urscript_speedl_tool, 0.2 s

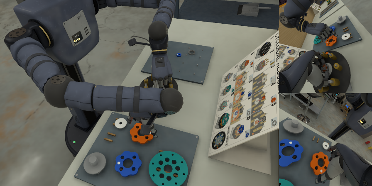R -54 660 441, 0 100 0, -83 0 56, 68, tips 16 -10 123, 15 104 124, 6 43 74, -10 40 66, -22 39 59. L 14 639 619, 1 100 0, -1 0 100, 17, tips 17 -24 107, 17 -68 108, 6 -44 65, -10 -42 58, -22 -41 53. Base. Camera 707, -7 73 68, 100 9 0

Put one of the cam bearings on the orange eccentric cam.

speedl(in_tool([0.000, 0.000, 0.000, 0.00, 0.00, 0.00]), a=5) # right
rq_move(74) # right
set_thumb([0.000, 0.000, 0.000]) # right
set_index([0.000, 0.000, 0.000]) # right
set_middle([0.000, 0.000, 0.000]) # right
set_ring([0.000, 0.000, 0.000]) # right
set_little([0.000, 0.000, 0.000]) # right
speedl(in_tool([0.003, -0.002, 0.000, 0.00, 0.00, 0.00]), a=5) # left
rq_move(249) # left
set_thumb([0.000, 0.000, 0.000]) # left
set_index([0.000, 0.000, 0.000]) # left
set_middle([0.000, 0.000, 0.006]) # left
set_ring([0.000, 0.000, 0.000]) # left
set_little([0.000, 0.000, 0.000]) # left
set_base([0.000, 0.000, 0.00])
